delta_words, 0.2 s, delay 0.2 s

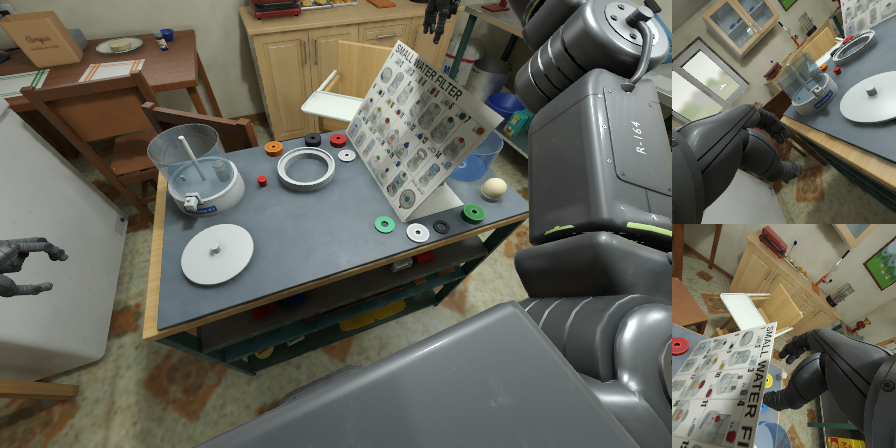R 219 195 675, 0 100 0, -3 0 100, 50, tips 13 8 105, 20 70 106, 5 71 105, -8 34 56, -18 33 50. L -467 377 179, 2 95 30, -4 30 -95, 35, tips 13 -16 105, 20 -63 105, 6 -63 106, -8 -34 55, -18 -33 50. Base. Head -22 54. Camera 534, 0 81 59, 100 -1 0

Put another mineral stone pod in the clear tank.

R right 4 down 1 tipaway 0 close 1t500500500i500500500m500500500r500500501l501500500 L right 3 up 1 tipaway 0 open 1t500500500i500500500m500500500r500500499l500500500 B493418534
